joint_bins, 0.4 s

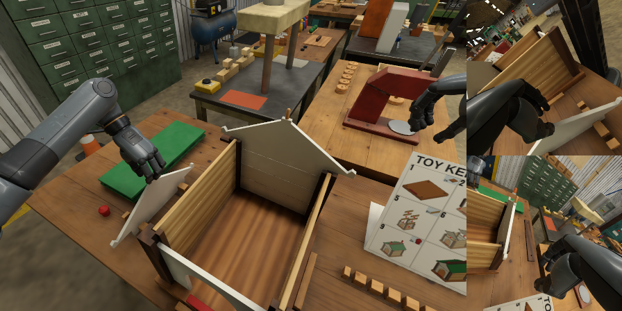R joints 67 123 -53 123 122 -55 -4, 481 -375 383, 0 0 -100, 90 43 0, 23, tips 16 27 124, 25 67 125, 6 66 124, -14 66 121. L joints 46 51 -28 84 103 -104 -83, 555 246 172, 0 0 -100, 48 88 0, 23, tips 17 -27 124, 25 -67 125, 6 -66 125, -14 -66 121. Torso joints 698. Base. Head 0 43. Camera 133 1 639, 73 0 -68, 0 -100 0

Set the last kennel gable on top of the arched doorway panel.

128 128 128 128 128 128 128 61 128 128 128 128 128 128 128 128 128 128 128 128 125 125 125 123 123 129 118 61 128 128 128 128 128 128 128 128 128 128 128 128 128 128 128 128 128 128
